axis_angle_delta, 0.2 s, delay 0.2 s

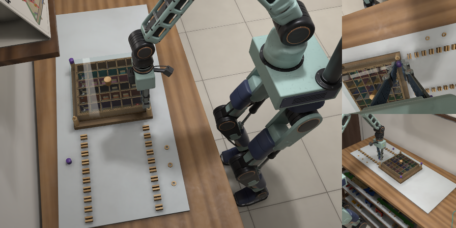R 512 2 119, 2 0 -100, 0 100 0, 16. Base. Camera 602 793 1231, -12 -54 -83, -97 22 0

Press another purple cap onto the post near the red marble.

position: -0.1 -0.1 -0.2; rotation: 0.03 0.43 -0.90 0.3; gripper: 0.0
base: 0.0 0.0 0.0
